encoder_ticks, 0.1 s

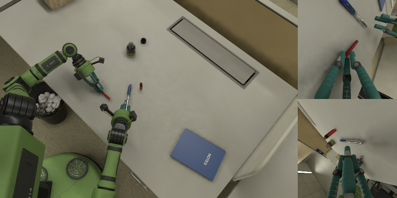R joints 58 -15 -82 67 -119 37 -96, 409 350 59, 9 82 -57, -7 -56 -82, 23. L joints -35 33 57 100 -82 90 12, 279 457 18, 55 -55 -63, 44 -44 78, 14. Torso joints 622. Camera 454 -104 1103, 5 42 -90, 100 -2 5
2712,1875,1117,2814,691,2472,955,23,1650,2421,2691,3183,1112,3073,2187,14,622

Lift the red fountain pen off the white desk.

2737,1902,1124,2855,712,2488,930,26,1657,2426,2705,3208,1113,3090,2216,10,622
